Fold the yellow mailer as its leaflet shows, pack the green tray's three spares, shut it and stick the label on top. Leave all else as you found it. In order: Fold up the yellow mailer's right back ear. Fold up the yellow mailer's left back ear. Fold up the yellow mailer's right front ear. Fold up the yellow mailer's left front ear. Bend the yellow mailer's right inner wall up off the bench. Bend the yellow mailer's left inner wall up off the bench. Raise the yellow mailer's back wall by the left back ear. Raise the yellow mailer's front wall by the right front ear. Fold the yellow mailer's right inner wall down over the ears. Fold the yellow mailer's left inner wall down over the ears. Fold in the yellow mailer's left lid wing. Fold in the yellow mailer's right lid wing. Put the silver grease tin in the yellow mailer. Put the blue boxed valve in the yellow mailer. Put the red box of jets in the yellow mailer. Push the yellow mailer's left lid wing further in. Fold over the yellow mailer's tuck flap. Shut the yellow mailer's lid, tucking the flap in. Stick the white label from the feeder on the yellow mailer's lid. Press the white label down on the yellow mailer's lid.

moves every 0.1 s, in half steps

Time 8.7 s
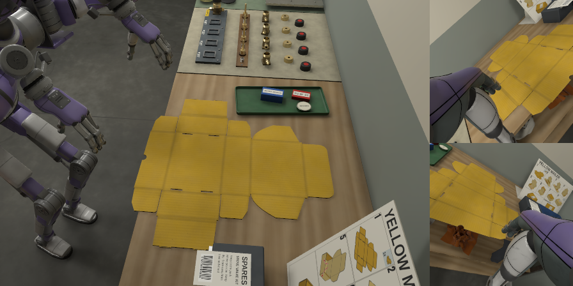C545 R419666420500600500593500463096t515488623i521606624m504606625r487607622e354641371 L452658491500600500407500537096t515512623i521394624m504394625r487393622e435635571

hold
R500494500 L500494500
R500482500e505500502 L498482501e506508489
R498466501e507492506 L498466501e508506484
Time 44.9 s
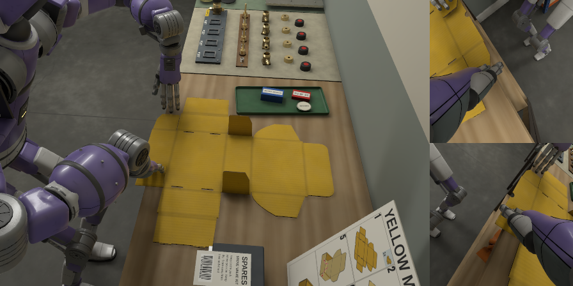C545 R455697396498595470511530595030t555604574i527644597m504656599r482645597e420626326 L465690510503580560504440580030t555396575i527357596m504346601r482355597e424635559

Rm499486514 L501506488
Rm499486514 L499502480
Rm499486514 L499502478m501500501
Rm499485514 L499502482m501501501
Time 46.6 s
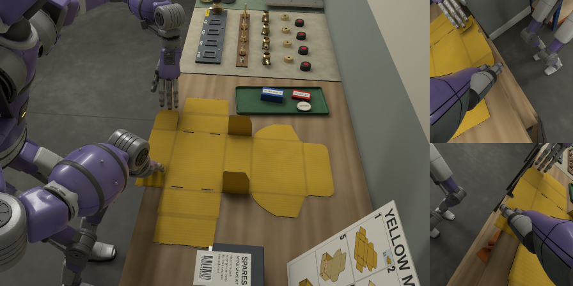C545 R456697397498595470511530595029t555604574i527644597m505653602r482645597e420626326 L465689508502592540505460592027t555396575i527357596m503352608r482355597e418632562

Rm499484515 L501502486462500502500
L501502482466500500500m502488484
L502500492480500499500m501493489
Lm501494489
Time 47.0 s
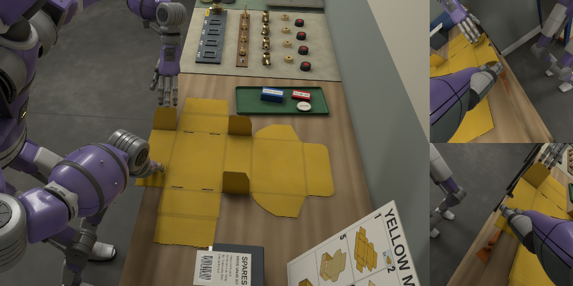C545 R455697396498596471511530595029t555604574i527644597m505653602r482645597e420626326 L465689505501598521505479598033t555396575i527357596m505340593r482355597e413630564

Lm500496493
L500500498m500498496
L500500496496500502500m500499498
L502500490488502501500m500501500
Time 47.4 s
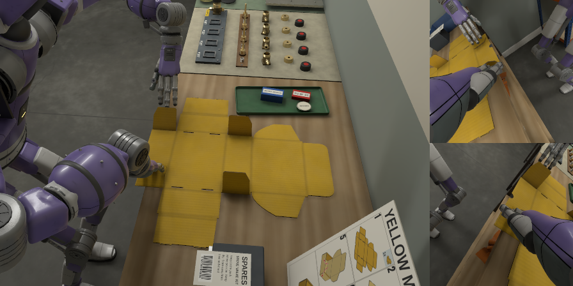C545 R456697396498596471511530595029t555604574i527644597m505653602r482645597e420626326 L465689504501598519505481598033t555396575i527357596m505340594r482355597e413630564

L503500482482502501500m500501500
L499498470486500501500m500501499
L498498460m499500497
L496500452504500500500m499500498
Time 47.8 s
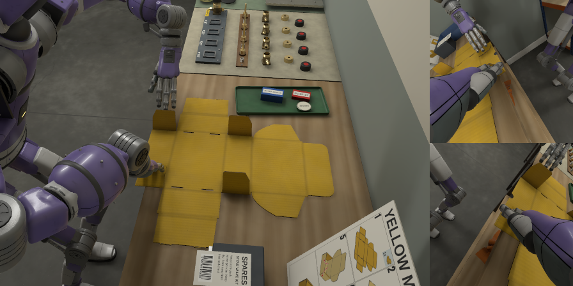C545 R456697396498596471511530595029t555604574i527644597m505653602r482645597e420626326 L464689497500599512505488599031t555396575i527357596m505343597r482355597e414631564

Rm499484514 L496502446510500498500m499499496e541516482
L495506438518500499500m500503501e555520475
Rm498484514 L495510436522500499500m500501501
L497520440524500499500m500502502
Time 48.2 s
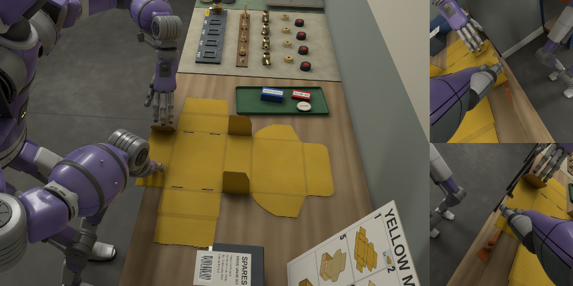C545 R456697397498596471511530595029t555604574i527644597m505653602r482645597e420626326 L463690486501597523505477597030t555396575i527357596m504345597r482355597e425636558

L498526454522500499500m500500501
L499522470516500499500m500501502
R500510492 L499516484510500498500m500501502
R507490486484502505500 L500514492m500501502
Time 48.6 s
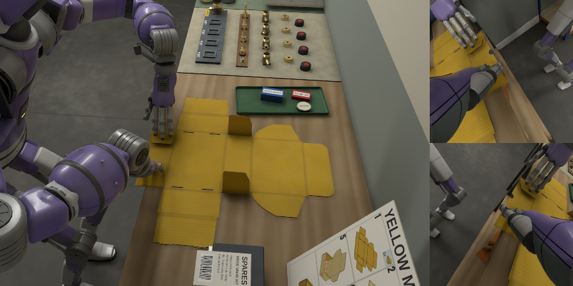C545 R456696396497595470510530595029t555604574i527644597m504652603r482645597e420626326 L463695479502593536505464593030t555396575i527357596m504346599r482355597e434641551

R517464479482502505500 L504508498m500501502
R529440473484502503500m499488510 L512484503502502500500
R542428468486502501500m500493505 L524460503504502500500m499501503
R556440451486502501500m501509493 L540444498506500500500
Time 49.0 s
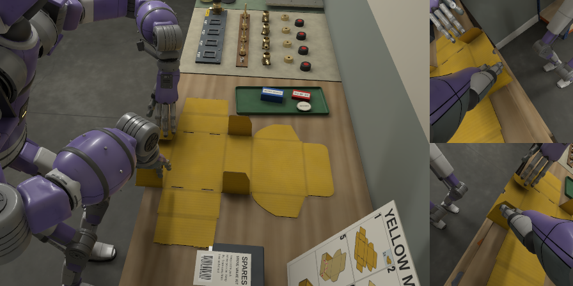C545 R463684389496592461511539591021t555604574i527644597m503636617r482645597e421621327 L466689479502593537506463593030t555396575i527357596m505346601r482355597e436640550

R565460435484502503500m501513489 L555444487506498500500m499500501
R562476421484500503500m501514488e506480504 L568466467506500500500m499501501
R554484412484500501500m501509491 L576492451506500500500
R534494403486500501500 L575510447506500498500
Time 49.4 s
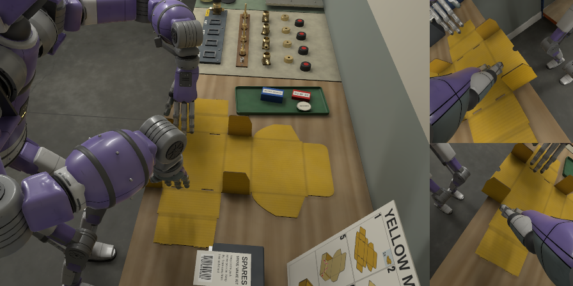C545 R475678372494587451511549586029t555604574i527644597m504652604r482645597e423617328 L481684472502591541505459591029t555396575i527357596m504347602r482355597e447639539

R519502399486500501500 L566520453504500498500m501500499
R509506394486500501500 L542538468
R507510394486500501500e473500485 L521554485
R504518406488500501500e476500489 L506550496m500499500e498516498
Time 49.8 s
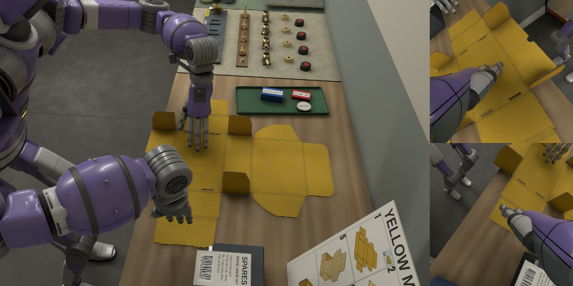C545 R477680349492582443510557581029t555604574i527644597m504653602r482644597e417618325 L489692466502591542505458590029t555396575i527357596m505347602r482355597e453643529

R504526422490500500500 L500536500
R502542448 L500526502
R499552474 L498524502
R500544490
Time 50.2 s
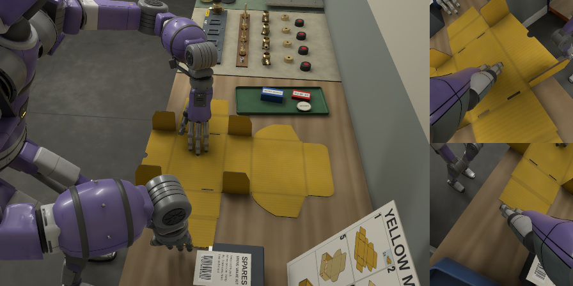C545 R477688339492580441510560579029t555604574i527644597m504653602r482645597e415620324 L489696466503592540505460592031t555396575i527357596m505345600r482355597e452644530

R502526496 L498518500m499502502
R502514498
L498514500m498503503
hold
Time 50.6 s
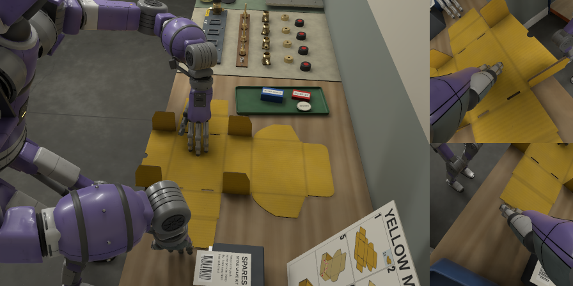C545 R477690339493581442511559580029t555604574i527644597m505653602r482645597e415621324 L489696466503592538505462592030t555396575i527357596m505345600r482355597e452645531

hold
R504504508498498502500m499500500 L498516502m498503504
R507502516 L498518502
R507502520496498502500 Lm498504505
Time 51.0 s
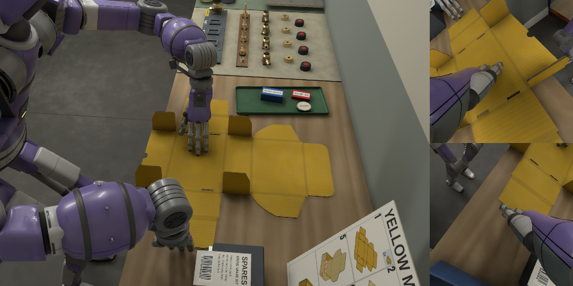C545 R478690340493581442510559580029t555604574i527644597m504653602r482645597e415621324 L489697466503593538505462593031t555396575i527357596m505345599r482355597e452645531

R505502516
R504504510 Lm498505506
R502504508500500502500 L500516502m498506506
R502500502506500500500m499504496 Lm498506507
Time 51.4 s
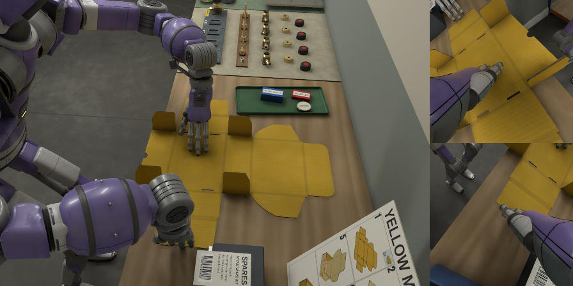C545 R478690343493581442509558581027t555604574i527644597m504649606r482645597e417621325 L489697466503593537505463593030t555396575i527357596m505345600r482355597e452645531

R502494496512500499500
R502488496520500497500m500505494 L498516502m498506507
R502486500526500497500m500506493 Lm497507508
R502484506530500497500m500507492
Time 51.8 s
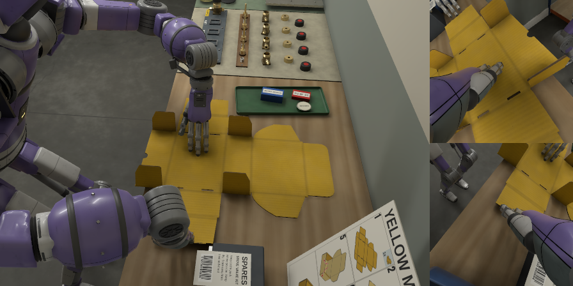C545 R478688342495589455511546588027t555604574i527644597m504648607r482645597e413622323 L489697466503593537505463593030t555396575i527357596m505345600r482355597e451645531

R503486512530500497500m500507492
R503490520530500497500m500510488 Lm497507508
R505494526530500497500m500512486e494500498
R505498532530498495500m500513485 Lm497507508
